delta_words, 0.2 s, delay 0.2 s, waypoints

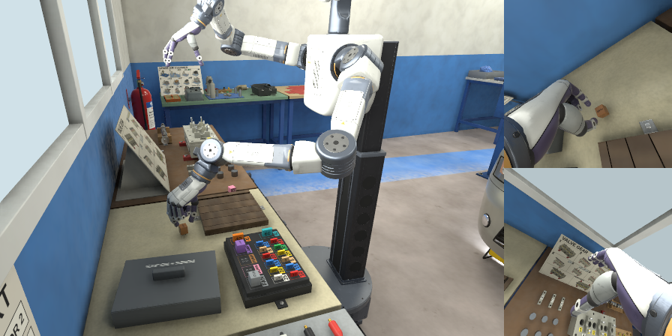R -241 91 1171, 0 100 0, -98 0 -19, 96, tips 15 -12 123, 21 106 124, 4 106 125, -13 107 122, -28 104 102. L -199 494 773, 1 100 0, 88 0 48, 15, tips 15 -26 124, 16 -68 126, 6 -43 75, -10 -40 66, -21 -40 59. Base. Camera 1352, 0 39 92, 100 0 0

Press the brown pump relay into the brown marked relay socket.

R right 0t500500500 L left 1 down 3 away 2 tipaway 0 open 1t500499500i500500500m500500500r500500500l500500500 B500501500
